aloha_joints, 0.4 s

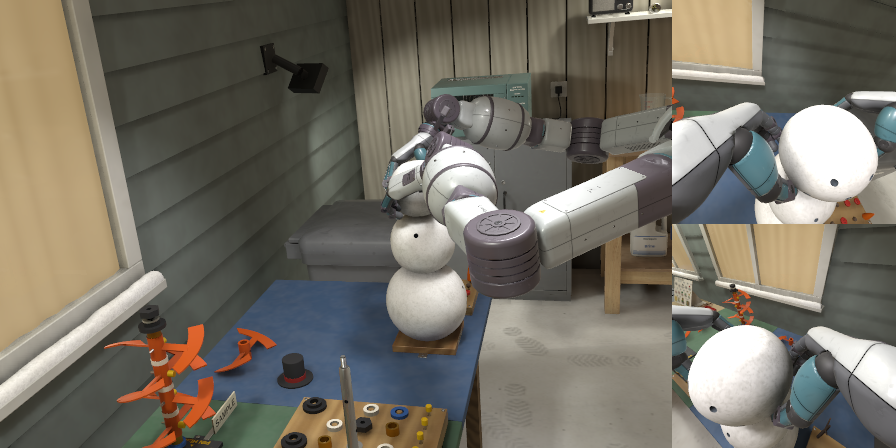R joints 85 23 -57 80 85 -71 22, 775 88 379, -35 36 -86, 80 60 -7, 66, tips 17 14 153, 29 102 155, 6 99 154. L joints 81 63 -65 121 52 -62 102, 707 193 378, 22 -59 -77, -89 -44 8, 65, tips 18 -16 153, 29 -103 155, 6 -99 154. Torso joints 536. Base. Camera -210 1608 914, 61 -73 -32, -79 -61 -10
[1.417, 1.099, -1.128, 2.104, 0.903, -1.080, 1.773, 0.55, 0.018, -0.016, 0.153, 0.029, -0.103, 0.155, 0.006, -0.099, 0.154, 1.480, 0.396, -1.001, 1.398, 1.475, -1.232, 0.389, 0.56, 0.017, 0.014, 0.153, 0.029, 0.102, 0.155, 0.006, 0.099, 0.154, 0.536, 0.000, 0.000, 0.000]

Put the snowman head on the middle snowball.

[1.416, 1.096, -1.128, 2.100, 0.902, -1.077, 1.771, 0.54, 0.022, -0.015, 0.153, 0.030, -0.101, 0.155, 0.006, -0.100, 0.154, 1.478, 0.397, -1.001, 1.405, 1.475, -1.231, 0.396, 0.54, 0.022, 0.016, 0.153, 0.030, 0.101, 0.155, 0.006, 0.100, 0.154, 0.536, 0.000, 0.000, 0.000]
